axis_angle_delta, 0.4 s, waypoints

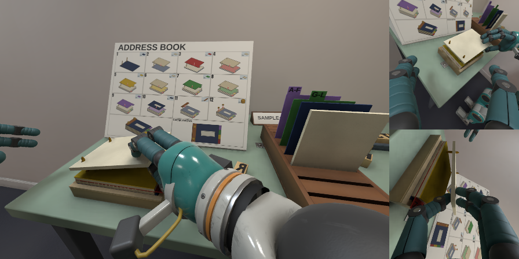R 385 108 86, 64 74 -21, 4 24 97, 5, tips 0 -11 144, 12 10 146, -12 10 146. L 362 314 106, 52 -73 -44, -71 -66 26, 126, tips 0 75 145, 12 -74 147, -12 -74 147. Base. Head 6 27. Camera 197 10 232, 89 10 -45, 11 -99 0

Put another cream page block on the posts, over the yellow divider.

right position: 0.1 -0.4 -1.2; rotation: -0.77 0.62 -0.11 15.5; gripper: 0.6; thumb: 0.0 0.0 0.0; index: 0.0 0.1 0.0; middle: 0.0 0.1 0.0
left position: 0.0 0.1 0.0
base: 0.0 0.0 0.0
head: 0.4 0.0
